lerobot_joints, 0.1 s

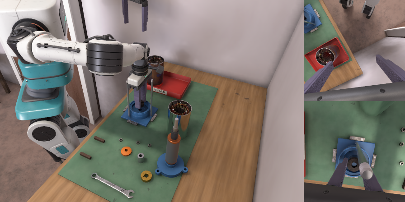R joints 105 46 -123 113 -89 66 105, 413 -216 78, 0 0 -100, -65 -76 0, 39. L joints 127 27 -114 91 -57 85 -94, 462 124 302, 0 0 -100, -50 87 0, 125. Torso joints 385. Base. Camera 251 -954 737, 21 73 -65, 97 -26 2
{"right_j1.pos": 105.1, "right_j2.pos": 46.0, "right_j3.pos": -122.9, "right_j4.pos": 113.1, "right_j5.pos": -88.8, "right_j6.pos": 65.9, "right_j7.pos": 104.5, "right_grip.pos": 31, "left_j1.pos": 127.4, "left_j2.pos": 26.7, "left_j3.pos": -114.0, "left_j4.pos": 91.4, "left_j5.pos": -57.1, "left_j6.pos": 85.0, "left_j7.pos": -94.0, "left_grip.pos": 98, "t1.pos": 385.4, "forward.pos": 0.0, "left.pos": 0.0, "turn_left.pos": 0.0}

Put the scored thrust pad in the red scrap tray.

{"right_j1.pos": 108.1, "right_j2.pos": 47.1, "right_j3.pos": -121.0, "right_j4.pos": 114.0, "right_j5.pos": -85.6, "right_j6.pos": 69.3, "right_j7.pos": 103.6, "right_grip.pos": 23, "left_j1.pos": 127.4, "left_j2.pos": 26.7, "left_j3.pos": -114.0, "left_j4.pos": 91.4, "left_j5.pos": -57.1, "left_j6.pos": 84.9, "left_j7.pos": -93.9, "left_grip.pos": 98, "t1.pos": 385.4, "forward.pos": 0.0, "left.pos": -0.1, "turn_left.pos": 0.0}
